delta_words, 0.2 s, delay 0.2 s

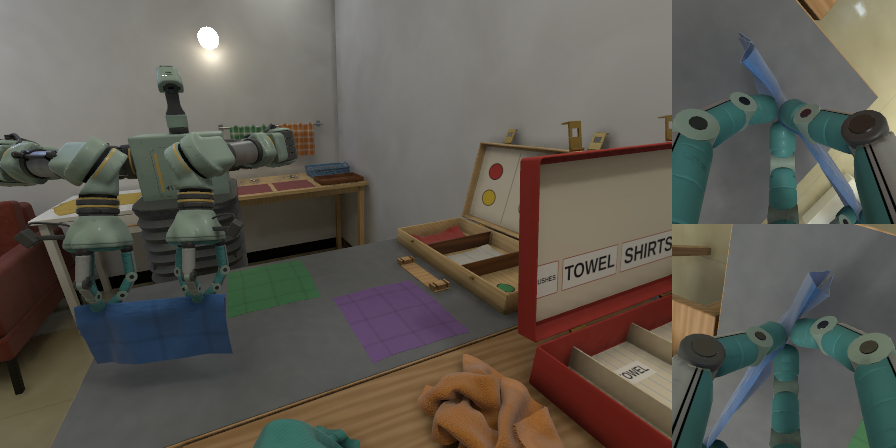R -413 294 450, 0 94 -34, -9 34 94, 6, tips 0 -7 146, 10 7 147, -11 8 147. L -251 293 466, 0 94 -34, 9 -34 -94, 5, tips 0 6 145, 10 -7 147, -11 -7 147. Base. Camera 484, -1 34 94, 100 3 0

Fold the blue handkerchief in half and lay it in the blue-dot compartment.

R right 27 up 12 near 7 tipnear 8 cw 8 tipright 1 close 6t500505498i500498500m501498500 L right 29 up 12 near 31 tipnear 8 cw 8 tipright 1 close 4t500497499i500501500m501502499 B500500500
